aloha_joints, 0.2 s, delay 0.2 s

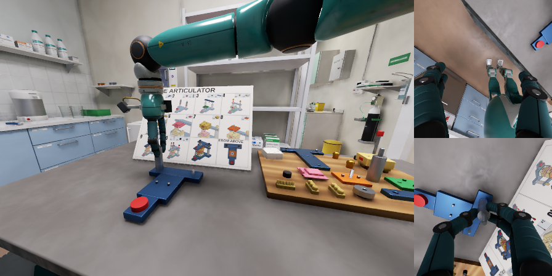R joints 101 33 -80 63 -86 85 -115, 583 -62 79, 3 -1 -100, 97 -24 3, 12, tips 0 -16 145, 12 13 146, -12 13 146. L joints 104 78 -66 115 -69 98 -27, 398 227 231, 0 0 -100, 0 -100 0, 126, tips 0 75 145, 12 -74 147, -12 -74 147. Torso joints 466. Base. Head -24 14. Camera 192 -38 205, 88 -39 -25, -41 -91 0
[1.819, 1.367, -1.153, 2.012, -1.202, 1.709, -0.471, 1.00, 0.000, 0.075, 0.145, 0.012, -0.074, 0.147, -0.012, -0.074, 0.147, 1.770, 0.569, -1.394, 1.095, -1.506, 1.486, -2.007, 0.10, 0.000, -0.016, 0.145, 0.012, 0.013, 0.146, -0.012, 0.013, 0.146, 0.466, 0.000, 0.000, 0.000, -0.419, 0.250]

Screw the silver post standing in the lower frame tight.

[1.820, 1.367, -1.153, 2.012, -1.201, 1.709, -0.470, 1.00, 0.000, 0.075, 0.145, 0.012, -0.074, 0.147, -0.012, -0.074, 0.147, 1.776, 0.573, -1.404, 1.097, -1.497, 1.477, -1.112, 0.00, 0.000, -0.001, 0.139, 0.012, 0.004, 0.143, -0.012, 0.003, 0.142, 0.466, 0.000, 0.000, 0.000, -0.420, 0.250]
